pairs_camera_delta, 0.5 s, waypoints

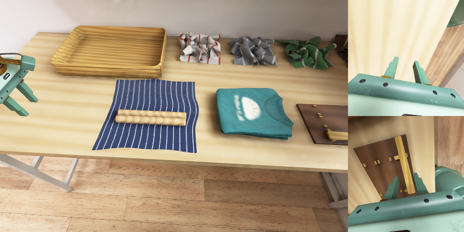R 532 34 462, 0 59 81, -6 81 -59, 39. L -412 -30 478, -2 59 81, -5 81 -59, 40. Base. Head 3 54. Camera 1237, 0 -58 -81

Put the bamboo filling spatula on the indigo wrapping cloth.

R: position x=+1 y=+9 z=+11 rotation rx=+0.1 ry=+0.1 rz=-0.1 grip=-3 | L: position x=+0 y=+0 z=+0 | base forward=+0 left=+0 turn_left=+0.0
